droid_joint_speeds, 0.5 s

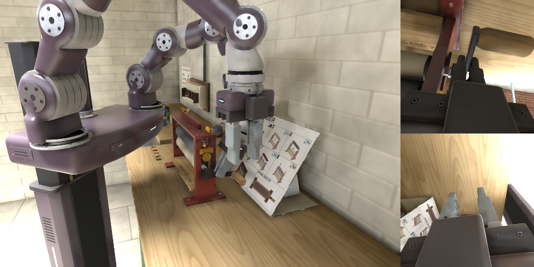R joints -4 27 3 98 0 51 50, 480 -154 314, 2 0 -100, -72 -70 -1, 34. L joints 0 42 21 100 24 41 17, 357 129 122, -36 -27 -89, 63 -78 -1, 10. Torso joints 793. Base. Camera 555 -605 499, -32 90 -30, 94 34 -1

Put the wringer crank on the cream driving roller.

[0.00, -0.01, 0.00, 0.01, 0.00, 0.00, 0.01, 0.63, 0.00, 0.00, 0.00, 0.01, 0.00, -0.01, 0.00, 0.80, 0.000, 0.000, -0.001, -0.001]
